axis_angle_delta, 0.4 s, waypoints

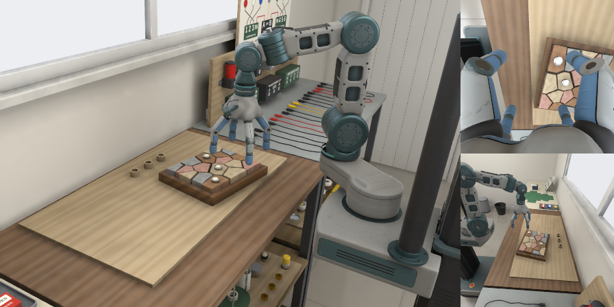R 444 42 182, 1 0 -100, 71 -71 0, 141, tips 0 -81 158, 79 0 159, 0 79 159, -79 0 158. Base. Camera -81 1128 719, 41 -81 -42, -88 -48 6

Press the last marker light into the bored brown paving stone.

position: -0.8 -0.1 3.1; rotation: -0.21 0.97 0.13 0.5; gripper: 16.0; thumb: 0.0 -1.2 -0.1; index: 1.4 0.0 -0.1; middle: 0.0 1.4 -0.1; ring: -1.4 0.0 -0.1
base: 0.0 0.0 0.0
